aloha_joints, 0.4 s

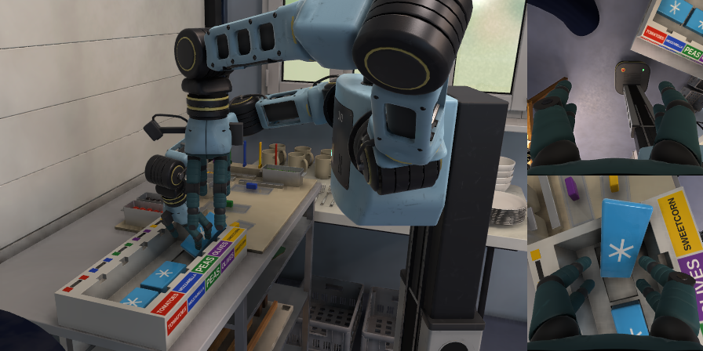R joints 75 35 -96 92 -107 104 98, 440 -226 78, -17 -44 -88, -80 58 -14, 62, tips 19 -39 131, 19 39 131, -19 39 131, -19 -39 131. L joints -11 131 33 127 -48 79 -41, 347 221 338, 0 0 -100, 0 -100 0, 112, tips 19 66 131, 19 -66 131, -19 -66 131, -19 66 131. Torso joints 787. Base. Camera 279 931 619, -2 -95 -32, -100 1 1
[-0.186, 2.280, 0.571, 2.216, -0.834, 1.382, -0.721, 1.00, 0.019, 0.066, 0.131, 0.019, -0.066, 0.131, -0.019, -0.066, 0.131, -0.019, 0.066, 0.131, 1.316, 0.608, -1.675, 1.610, -1.875, 1.814, 1.702, 0.56, 0.019, -0.039, 0.131, 0.019, 0.039, 0.131, -0.019, 0.039, 0.131, -0.019, -0.039, 0.131, 0.787, 0.000, 0.000, 0.000]

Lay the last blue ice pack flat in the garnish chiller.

[-0.187, 2.279, 0.569, 2.220, -0.836, 1.378, -0.720, 1.00, 0.019, 0.066, 0.131, 0.019, -0.066, 0.131, -0.019, -0.066, 0.131, -0.019, 0.066, 0.131, 1.357, 0.441, -1.814, 1.422, -1.799, 1.884, 1.832, 0.56, 0.019, -0.039, 0.131, 0.019, 0.039, 0.131, -0.019, 0.039, 0.131, -0.019, -0.039, 0.131, 0.788, 0.000, 0.000, 0.000]
